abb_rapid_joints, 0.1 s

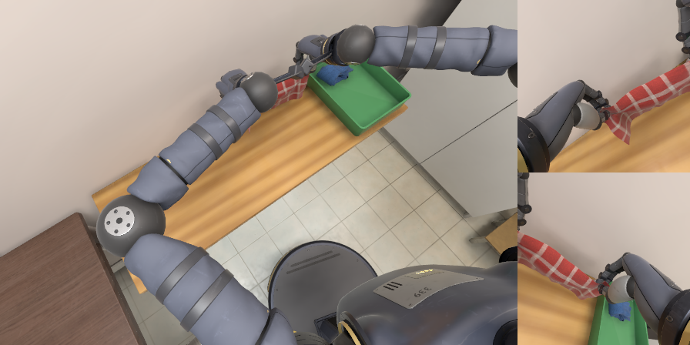R joints 102 20 -107 80 67 -54 62, 681 -37 163, 9 2 -100, 98 19 9, 0, tips 13 42 122, 23 51 124, 6 53 124, -10 43 56, -22 42 51. L joints 93 36 -93 97 51 -76 77, 643 154 164, 10 2 -99, -98 -19 -10, 0, tips 15 -44 122, 24 -54 125, 5 -52 124, -10 -43 56, -22 -42 51. Torso joints 637. Base. Camera 228 238 751, 33 -10 -94, -32 -95 -1
T_ROB_R: MoveAbsJ [102.3,20.1,-107.1,80.0,66.8,-53.7,61.7], vmax, fine, tool0;
T_ROB_R: g_MoveTo 0.0;
T_ROB_R: Set_thumb [13.4,41.6,122.4];
T_ROB_R: Set_index [23.0,51.3,124.4];
T_ROB_R: Set_middle [6.0,53.3,123.9];
T_ROB_R: Set_ring [-9.8,42.8,56.2];
T_ROB_R: Set_little [-21.9,42.0,50.8];
T_ROB_L: MoveAbsJ [93.3,36.3,-92.7,96.6,51.2,-76.4,76.6], vmax, fine, tool0;
T_ROB_L: g_MoveTo 0.0;
T_ROB_L: Set_thumb [14.9,-43.8,122.3];
T_ROB_L: Set_index [23.5,-53.7,124.7];
T_ROB_L: Set_middle [4.6,-52.3,123.7];
T_ROB_L: Set_ring [-10.1,-43.0,56.0];
T_ROB_L: Set_little [-21.9,-41.6,51.1];
Set_torso [637.1];
Set_base [0.0,0.0,0.0];

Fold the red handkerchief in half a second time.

T_ROB_R: MoveAbsJ [100.6,19.4,-105.8,75.0,70.3,-49.2,51.6], vmax, fine, tool0;
T_ROB_R: Set_thumb [17.9,63.9,111.9];
T_ROB_R: Set_index [20.3,40.8,119.5];
T_ROB_R: Set_middle [5.3,43.1,118.6];
T_ROB_R: Set_ring [-9.9,43.0,56.1];
T_ROB_R: Set_little [-21.5,42.0,50.7];
T_ROB_L: MoveAbsJ [93.2,34.7,-92.7,96.0,50.1,-80.4,81.3], vmax, fine, tool0;
T_ROB_L: Set_thumb [18.4,-65.0,112.1];
T_ROB_L: Set_index [21.3,-42.3,119.6];
T_ROB_L: Set_middle [5.2,-42.3,118.9];
T_ROB_L: Set_ring [-10.2,-43.1,56.3];
T_ROB_L: Set_little [-21.1,-41.6,51.4];
